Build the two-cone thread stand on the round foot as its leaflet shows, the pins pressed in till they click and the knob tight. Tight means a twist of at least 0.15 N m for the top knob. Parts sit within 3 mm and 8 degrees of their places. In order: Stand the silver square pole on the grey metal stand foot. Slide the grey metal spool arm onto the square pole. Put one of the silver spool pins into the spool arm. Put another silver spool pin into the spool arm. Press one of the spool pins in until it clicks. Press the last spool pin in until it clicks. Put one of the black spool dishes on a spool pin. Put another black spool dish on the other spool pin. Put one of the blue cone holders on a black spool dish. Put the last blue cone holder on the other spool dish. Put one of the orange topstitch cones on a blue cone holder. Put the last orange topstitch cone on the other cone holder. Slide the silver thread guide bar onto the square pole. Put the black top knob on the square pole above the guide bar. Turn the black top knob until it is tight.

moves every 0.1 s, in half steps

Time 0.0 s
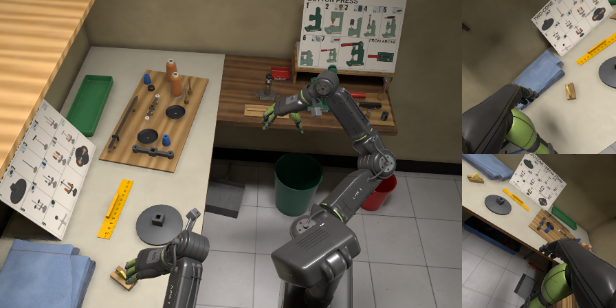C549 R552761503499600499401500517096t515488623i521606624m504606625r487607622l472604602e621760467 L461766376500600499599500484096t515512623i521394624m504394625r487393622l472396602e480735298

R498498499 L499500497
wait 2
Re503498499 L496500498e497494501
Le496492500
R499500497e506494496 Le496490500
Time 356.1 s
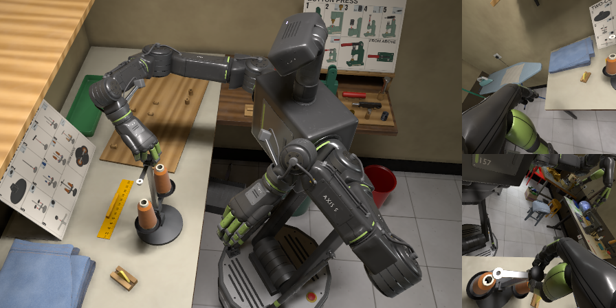C549 R450741454500600500577500436022t515527624i523564625m506565626r491540558l479540553e450716533 L517718385500600501589499546096t515512623i521394624m504394625r487393622l472396602e590705352

R501496503499566502500t503528490i499487496m499484493
R501496503499568502500l500501499
R501496503498568499500r500501499l500501499e513480548
R501494503498566499500i497489496
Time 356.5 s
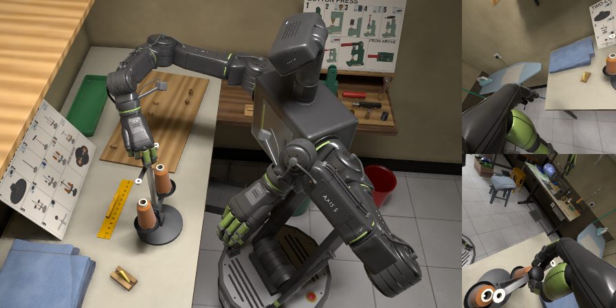C549 R450741454499600501541501409021t515528624i525563625m506565626r490541557l479541551e453714545 L517718385500600501589499546096t515512623i521394624m504394625r487393622l472396602e590705352

R501494503497558501500
R502494501497542501500r500502499
R502494501500528500500
R502494501500522500500
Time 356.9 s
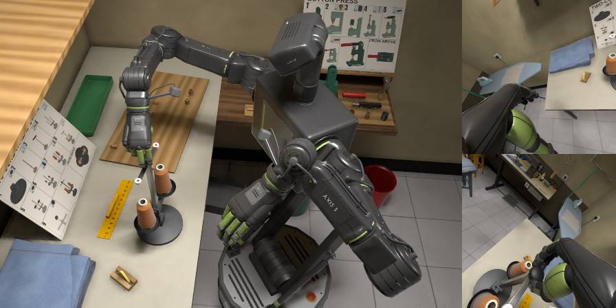C549 R450741454500600500503500400021t515528624i523563625m506565626r490543556l478541551e454711550 L517718385500600501589499546096t515512623i521394624m504394625r487393622l472396602e590705352

R502494501500522500500
R503494503500522500500
R503494503500532500500
R501494503499550502500
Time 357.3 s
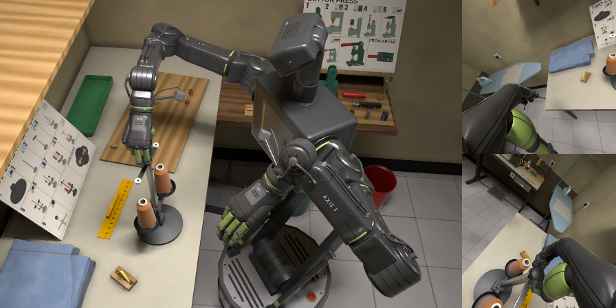C549 R450741454500600501484501401021t514528624i523563625m506565626r490543556l478541551e455709551 L517718385500600501589499546096t515512623i521394624m504394625r487393622l472396602e590705352

R502494501497562501500e506468496
R504494502498566499500
R502492501500554500500
R502492501499530502500
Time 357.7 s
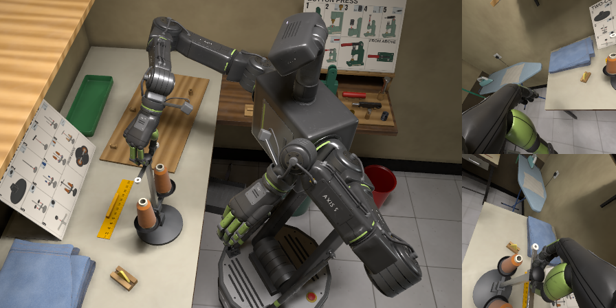C549 R450741454500600501443501418021t511528624i523562625m506566626r490543556l478541551e456703549 L517718385500600501589499546096t515512623i521394624m504394625r487393622l472396602e590705352

R501498503500494500500t508528490m499482492
hold
hold
hold
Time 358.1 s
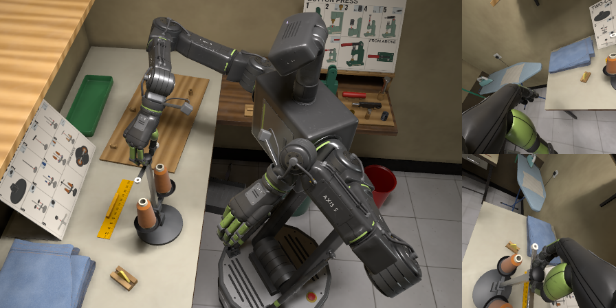C549 R450741454500600501445501416021t513528624i523562625m506565626r490543556l478541551e456704550 L517718385500600501589499546096t515512623i521394624m504394625r487393622l472396602e590705352

hold
R504496502500516500500t508528490
R504496502500528500500
R501496503499522502500
